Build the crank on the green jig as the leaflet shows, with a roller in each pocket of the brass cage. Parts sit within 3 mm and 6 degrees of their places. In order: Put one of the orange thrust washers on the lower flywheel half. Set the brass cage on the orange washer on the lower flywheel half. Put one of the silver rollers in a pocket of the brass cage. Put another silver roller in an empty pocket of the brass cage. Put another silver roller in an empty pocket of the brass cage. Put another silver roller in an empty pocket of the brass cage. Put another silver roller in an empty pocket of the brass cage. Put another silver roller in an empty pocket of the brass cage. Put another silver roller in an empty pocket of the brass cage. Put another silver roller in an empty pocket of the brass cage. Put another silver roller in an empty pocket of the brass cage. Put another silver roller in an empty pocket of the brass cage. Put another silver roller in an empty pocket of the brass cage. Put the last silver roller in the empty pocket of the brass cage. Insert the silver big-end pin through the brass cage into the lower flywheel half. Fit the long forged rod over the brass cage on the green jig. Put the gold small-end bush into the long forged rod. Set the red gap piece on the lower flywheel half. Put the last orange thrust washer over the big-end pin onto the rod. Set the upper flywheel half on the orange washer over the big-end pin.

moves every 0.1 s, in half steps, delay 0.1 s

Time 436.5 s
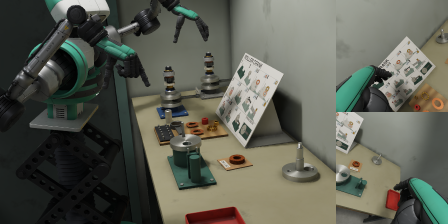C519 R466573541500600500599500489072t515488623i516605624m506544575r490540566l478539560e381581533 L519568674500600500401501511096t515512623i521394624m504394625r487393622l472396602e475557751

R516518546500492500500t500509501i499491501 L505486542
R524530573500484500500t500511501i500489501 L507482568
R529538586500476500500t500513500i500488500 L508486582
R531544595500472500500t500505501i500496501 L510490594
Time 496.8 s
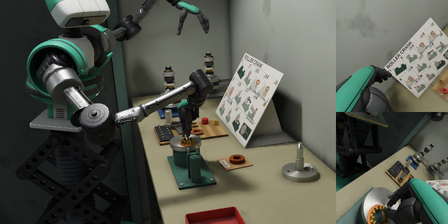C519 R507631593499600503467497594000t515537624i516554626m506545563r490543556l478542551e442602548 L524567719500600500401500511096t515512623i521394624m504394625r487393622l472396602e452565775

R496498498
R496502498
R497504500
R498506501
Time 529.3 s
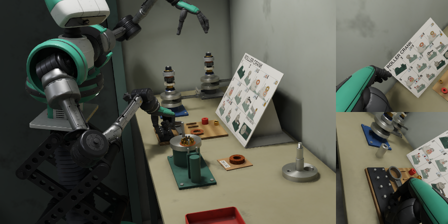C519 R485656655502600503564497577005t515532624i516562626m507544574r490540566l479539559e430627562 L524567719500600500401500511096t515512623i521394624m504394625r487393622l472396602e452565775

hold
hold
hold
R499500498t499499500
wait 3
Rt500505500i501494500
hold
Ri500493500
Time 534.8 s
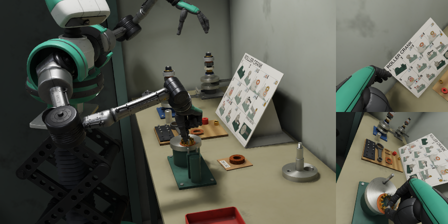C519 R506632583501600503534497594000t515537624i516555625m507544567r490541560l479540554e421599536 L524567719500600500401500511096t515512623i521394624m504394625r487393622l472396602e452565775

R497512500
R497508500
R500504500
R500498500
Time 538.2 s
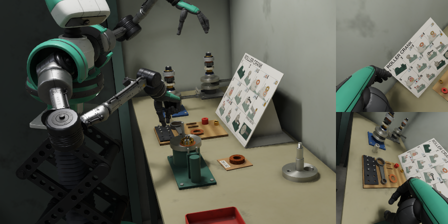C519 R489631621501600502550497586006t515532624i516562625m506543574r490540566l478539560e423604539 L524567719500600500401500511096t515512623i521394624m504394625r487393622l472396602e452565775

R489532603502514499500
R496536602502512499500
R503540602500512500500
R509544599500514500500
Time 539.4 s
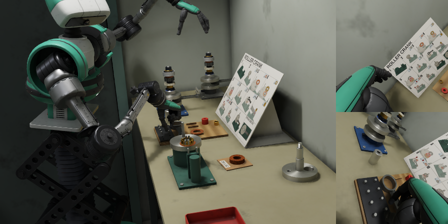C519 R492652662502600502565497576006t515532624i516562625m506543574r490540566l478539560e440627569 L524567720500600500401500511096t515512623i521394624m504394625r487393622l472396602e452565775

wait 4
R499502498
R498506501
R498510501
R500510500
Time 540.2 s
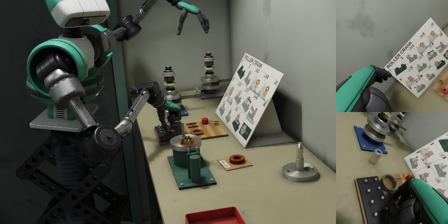C519 R491653662502600502565497576006t515532624i516562625m506543574r490540566l478539560e439627569 L524567719500600500401500511096t515512623i521394624m504394625r487393622l472396602e452565775

R500512500
R500512500
R500512500
R499510498
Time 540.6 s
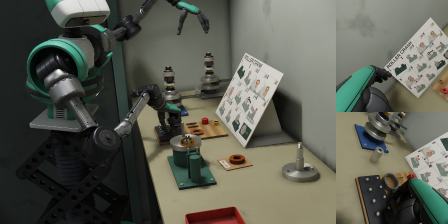C519 R492656662502600502565497576006t515532624i516562625m506543574r490540566l478539560e438627569 L524567719500600500401500511096t515512623i521394624m504394625r487393622l472396602e452565775

R500500500
hold
hold
hold
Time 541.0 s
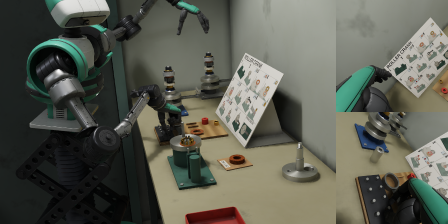C519 R492656662502600502565497576006t515532624i516562625m506543574r490540566l478539560e438627569 L524567719500600500401500511096t515512623i521394624m504394625r487393622l472396602e452565775

hold
hold
R499498498
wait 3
Rt500505500i500495500
R498500501
Ri500495500
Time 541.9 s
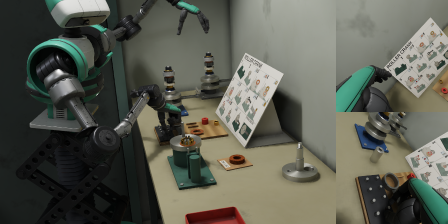C519 R491655662502600502565497576001t515535624i516558626m506544574r490540566l478539560e438627569 L524567719500600500401500511096t515512623i521394624m504394625r487393622l472396602e452565775

Rt500504500i501495500
Rt500504500i501495500
Rt500500499
Rt501504498i501495498m500500499r500500499
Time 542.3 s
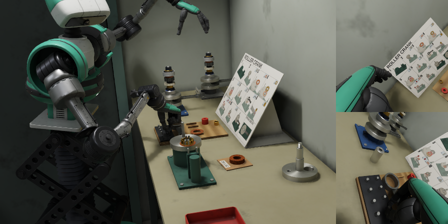C519 R491655662502600502565497576000t515537625i516556626m506544574r490540566l478539560e438627569 L524567719500600500401500511096t515512623i521394624m504394625r487393622l472396602e452565775

Rt501509497i501491496m500500497r500500497l501500497
R500498500i501493497
R500494500t501510497i501493497m500500497r500500497
R500488500m500500497r500500497l501501497
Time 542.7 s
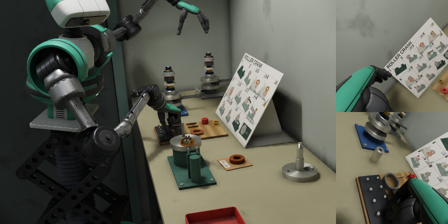C519 R491655662502600502565497576000t515538624i516555625m506544571r491540563l479539557e438627569 L524567719500600500401500511096t515512623i521394624m504394625r487393622l472396602e452565775

R499486498i501492497m500500497
R497480492t501508498m500500497r500500497
R495470481m500500497r500500497l500500498
R489460460500502500500
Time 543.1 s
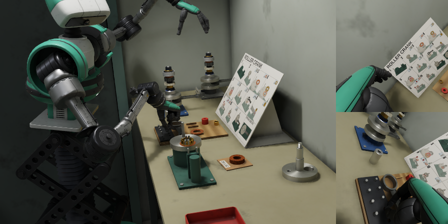C519 R491651661502600502565497576000t515538624i516555625m506544568r491540560l479540554e439626568 L524567720500600500401500511096t515512623i521394624m504394625r487393622l472396602e452565775

R484454434501504502500m500500497r499501497l500500498
R481450414501506502500
R484448401500506500500m500500497l500501499
R488452393500506500500
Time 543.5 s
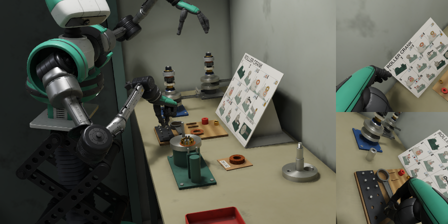C519 R487641645503600502568496573000t515538624i516555625m506544565r490541557l479540552e432620555 L524567719500600500401500511096t515512623i521394624m504394625r487393622l472396602e452565775

R495454390498506501500
R502456389498508501500m500501498r500502499l500501499
R511456390500508503500
R521460390501508502500
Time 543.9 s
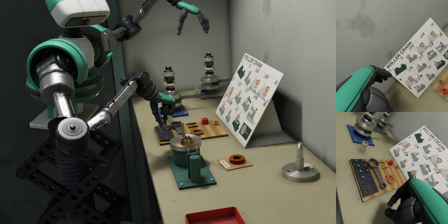C519 R487632623502600502572497570000t515538624i516555625m506545563r490542556l478541551e420605539 L524567719500600500401500511096t515512623i521394624m504394625r487393622l472396602e452565775

R529464391500506500500
R536470390498506501500
R543474393498508501500
R550484398500508500500
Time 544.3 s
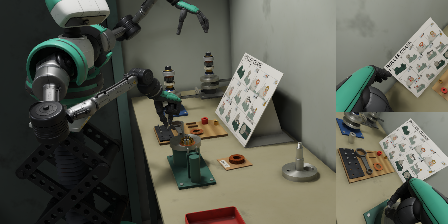C519 R494625601502600502575497566000t515538624i516555625m506545562r490543556l478542551e411590531 L524567719500600500401500511096t515512623i521394624m504394625r487393622l472396602e452565775

R553496408500506500500
R545512427500504500500
R530526454
R516526478
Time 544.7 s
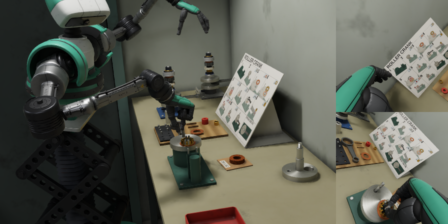C519 R503627586502600503577497564000t515538624i516555625m506545562r490543556l478542551e410589531 L524567719500600500401500511096t515512623i521394624m504394625r487393622l472396602e452565775

R507516492
hold
hold
R497498500500502500500
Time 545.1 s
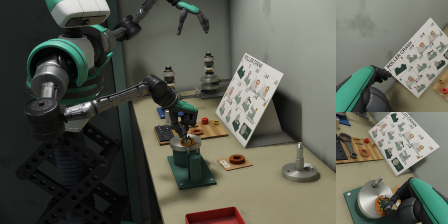C519 R504629585502600502577497564000t515538624i516555625m506545562r490543556l478542551e410590531 L524567719500600500401500511096t515512623i521394624m504394625r487393622l472396602e452565775

hold
hold
hold
R500502500
R500506500
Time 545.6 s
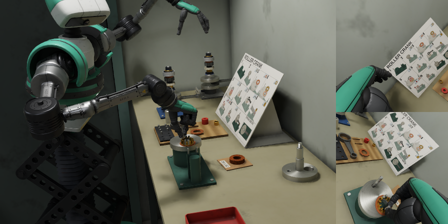C519 R504629584502600502577497563000t515538624i516555625m506545562r490543556l478542551e410589531 L524567719500600500401500511096t515512623i521394624m504394625r487393622l472396602e452565775

R500510500
R500512500
R500512500
R499510498
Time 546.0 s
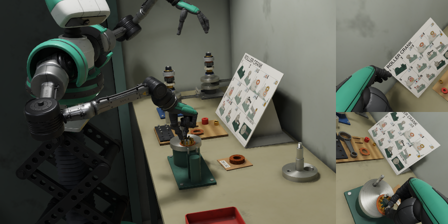C519 R504631585502600502577497563000t515538624i516555625m506545562r490543556l478542551e409590531 L524567719500600500401500511096t515512623i521394624m504394625r487393622l472396602e452565775

R499506498
R500500500
hold
hold
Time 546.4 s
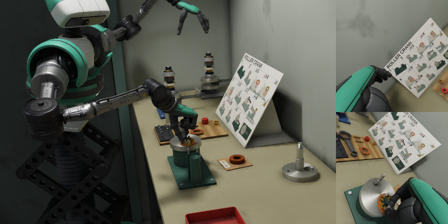C519 R504632584502600502577497563000t515538624i516555625m506545562r490543556l478542551e409590531 L524567719500600500401500511096t515512623i521394624m504394625r487393622l472396602e452565775

hold
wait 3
R500498500
R500496500
R499494498
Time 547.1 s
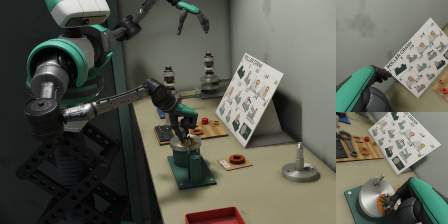C519 R504632584502600502577497563000t515538624i516555625m506545562r490543556l478542551e409590531 L524567719500600500401500511096t515512623i521394624m504394625r487393622l472396602e452565775

hold
R500502497
R500506500
R500506500
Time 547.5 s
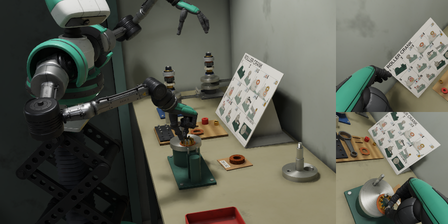C519 R504632584502600502577497563000t515538624i516555625m506545562r490543556l478542551e409590531 L524567719500600500401500511096t515512623i521394624m504394625r487393622l472396602e452565775

R500504500
R500506500
R499508498
R497510500
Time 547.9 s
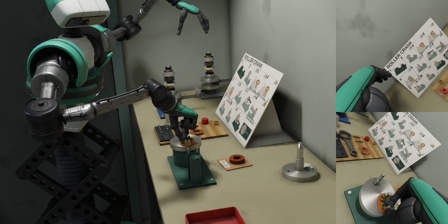C519 R504633584502600502577497563000t515538624i516555625m506545562r490543556l478542551e409590531 L524567719500600500401500511096t515512623i521394624m504394625r487393622l472396602e452565775

R499510498
R498508501
hold
R500498500
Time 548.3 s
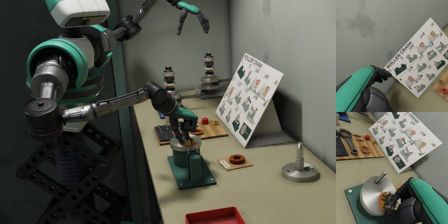C519 R504634584503600502577496563000t515538624i516555625m506545562r490543556l478542551e409590531 L524567719500600500401500511096t515512623i521394624m504394625r487393622l472396602e452565775

hold
R500500500
hold
hold
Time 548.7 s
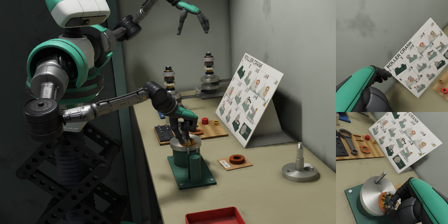C519 R504634584502600502577497563000t515538624i516555625m506545562r490543556l478542551e409590531 L524567719500600500401500511096t515512623i521394624m504394625r487393622l472396602e452565775

hold
Rt501505499i501496499
Rt500501500i500499500
Rt500499500i500501500
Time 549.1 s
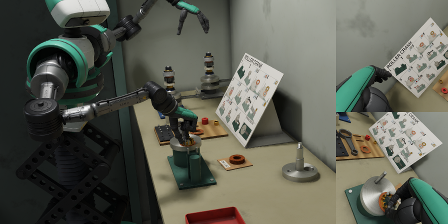C519 R504634584502600502577497563000t515538624i516555626m506545562r490543556l478542551e409590531 L524567719500600500401500511096t515512623i521394624m504394625r487393622l472396602e452565775

Rt500498500i500501500
Rt500498500i500502500
Rt500497500i499503500
Rt500496500i499504500
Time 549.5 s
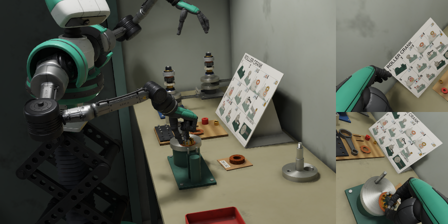C519 R504634584502600502577497563001t515535625i516557626m506545562r490543556l478542551e409590531 L524567719500600500401500511096t515512623i521394624m504394625r487393622l472396602e452565775

Ri499504500m500499504r500500503l500499503
Rr500499504
Rm500499508r500498507l501498506
Rm500500505
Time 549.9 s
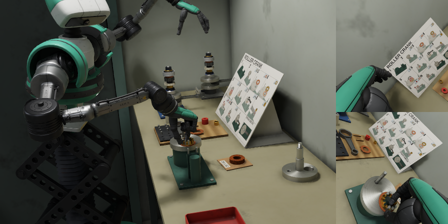C519 R504634584502600502577497563006t515532625i515561626m506544566r490542559l478541554e409590531 L524567719500600500401500511096t515512623i521394624m504394625r487393622l472396602e452565775

Rr500500503l500500503
Rm500500502r500500502l500500502
R500498500m500500502r500500502l500500502
R500488500m500500502
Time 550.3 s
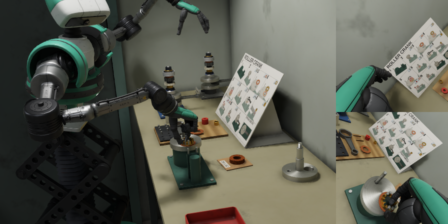C519 R504634584502600502577497563006t515532625i515562626m506544571r490541564l478540558e409590531 L524567719500600500401500511096t515512623i521394624m504394625r487393622l472396602e452565775

R498466501m500500502r500500502
R497442512m500500502
R491426535m500500502
R484434561
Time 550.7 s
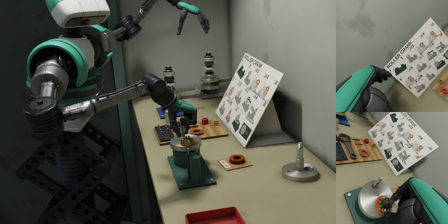C519 R503624587503600502577496563006t515532625i515562626m507544573r490541566l478539559e410589531 L524567719500600500401500511096t515512623i521394624m504394625r487393622l472396602e452565775

R478460586
R473488602
R472510608
R471524606
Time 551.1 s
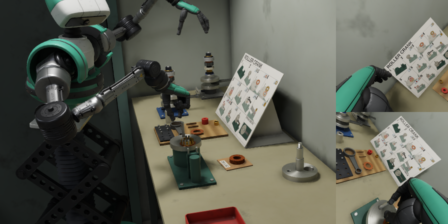C519 R498620606502600502577497563006t515532625i515562626m507544574r490541566l478539559e419597535 L524567719500600500401500511096t515512623i521394624m504394625r487393622l472396602e452565775

R472534603500500500500
R472540601
R474546599
R475548598
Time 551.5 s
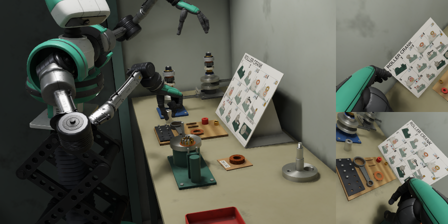C519 R493628627502600502578497563006t515532625i515562626m507544574r490541566l478539559e428608544 L524567719500600500401500511096t515512623i521394624m504394625r487393622l472396602e452565775

R474550597
R474554594
R476558592
R476560590
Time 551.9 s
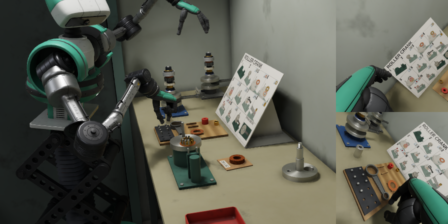C519 R488639646502600502578497563006t515532625i515562626m507544574r490541566l478539559e435620556 L524567719500600500401500511096t515512623i521394624m504394625r487393622l472396602e452565775

R479558580
R482552565
R487544545
R491532527
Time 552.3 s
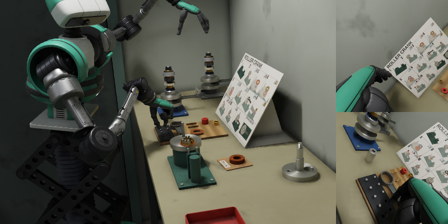C519 R484650660502600502577497563006t515532625i515562626m507544574r490541566l478539559e436627567 L524567720500600500401500511096t515512623i521394624m504394625r487393622l472396602e452565775

hold
hold
hold
hold
hold
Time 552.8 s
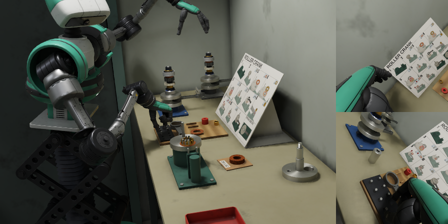C519 R484652661502600502577497563006t515532625i515562626m507544574r490541566l478539559e436628568 L524567720500600500401500511096t515512623i521394624m504394625r487393622l472396602e452565775

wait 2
R500502500
R500506500
R500510500
R500512500
R500512500
